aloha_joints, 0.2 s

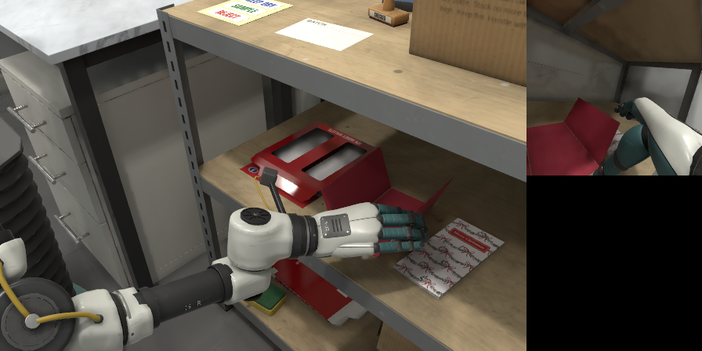R joints 19 41 82 -51 -26 124, 617 -532 62, 70 -14 -70, 45 -67 59, 96, tips 15 -12 123, 21 106 124, 4 106 125, -13 107 122, -28 104 102. Torso joints 28. Camera 118 -886 619, 49 65 -58, 75 -65 -9
[0.337, 0.719, 1.433, -0.894, -0.452, 2.163, 1.00, 0.015, -0.012, 0.123, 0.021, 0.106, 0.124, 0.004, 0.106, 0.125, -0.013, 0.107, 0.122, -0.028, 0.104, 0.102, 0.028]

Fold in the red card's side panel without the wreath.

[0.381, 0.689, 1.391, -0.911, -0.429, 2.144, 1.00, 0.015, -0.012, 0.123, 0.021, 0.106, 0.124, 0.004, 0.106, 0.125, -0.013, 0.107, 0.122, -0.028, 0.104, 0.102, 0.028]
